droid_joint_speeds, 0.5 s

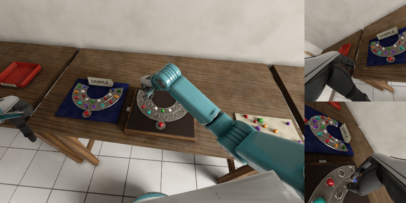R joints 36 12 -35 90 17 -72 16, 547 -86 70, 1 0 -100, 94 34 1, 4, tips 15 32 125, 16 58 126, 7 44 72. L joints 53 70 -57 138 38 -90 81, 412 302 199, 2 1 -100, -94 -34 -2, 96, tips 15 12 123, 21 -106 124, 4 -106 125. Torso joints 366. Base. Head -12 53. Camera 121 -16 594, 59 -13 -80, -21 -98 0

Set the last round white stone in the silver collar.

[-0.03, -0.01, -0.01, -0.06, -0.02, 0.08, -0.01, 1.00, 0.000, 0.000, 0.000, 0.000, 0.000, 0.000, 0.000, 0.000, 0.000, 0.00, 0.00, 0.00, 0.00, 0.00, 0.00, 0.00, 0.00, 0.000, 0.000, 0.000, 0.000, 0.000, 0.000, 0.000, 0.000, 0.000, 0.000, 0.000, 0.000, 0.000, 0.00, 0.00]
